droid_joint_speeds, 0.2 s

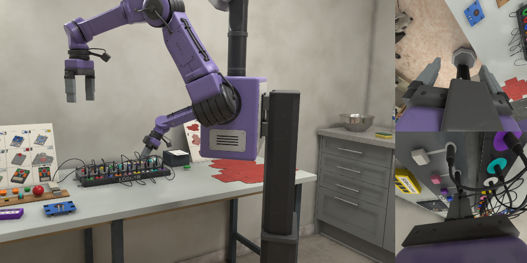R joints 72 66 85 64 -42 -54 -51, 599 -465 77, 41 36 -84, -71 71 -4, 5. L joints 156 0 15 79 22 -93 43, 537 150 429, 0 0 -100, 0 -100 0, 94. Torso joints 831. Base. Camera -127 1146 503, 26 -95 -16, -97 -26 1

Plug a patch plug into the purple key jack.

[-0.02, -0.04, 0.00, -0.06, 0.04, -0.01, -0.04, 1.00, -0.02, -0.01, 0.00, -0.03, 0.01, -0.01, 0.01, 0.00, 0.000, 0.000, 0.000, 0.00]
